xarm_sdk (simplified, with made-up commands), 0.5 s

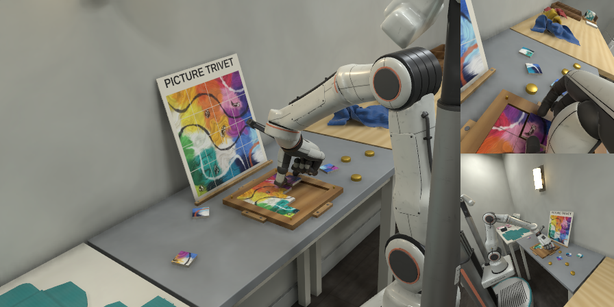R 604 -160 841, 26 3 -96, 17 -99 1, 25, tips 24 34 155, 24 96 157, 9 64 89, -14 61 79, -32 60 72. Base. Camera -380 777 1528, 74 -54 -40, -62 -78 -8
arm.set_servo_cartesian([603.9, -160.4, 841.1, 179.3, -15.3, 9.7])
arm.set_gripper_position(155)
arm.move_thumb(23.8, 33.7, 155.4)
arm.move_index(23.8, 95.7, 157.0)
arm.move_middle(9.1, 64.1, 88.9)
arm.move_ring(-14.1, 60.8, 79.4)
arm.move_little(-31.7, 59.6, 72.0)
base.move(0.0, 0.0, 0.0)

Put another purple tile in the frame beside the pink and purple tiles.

arm.set_servo_cartesian([608.3, -160.4, 834.6, 179.3, -15.3, 9.7])
arm.set_gripper_position(168)
arm.move_thumb(23.7, 31.7, 155.3)
arm.move_index(23.8, 96.7, 157.0)
arm.move_middle(9.1, 64.1, 88.8)
arm.move_ring(-14.4, 61.3, 79.8)
arm.move_little(-31.2, 59.6, 71.8)
base.move(0.0, -0.1, 0.0)
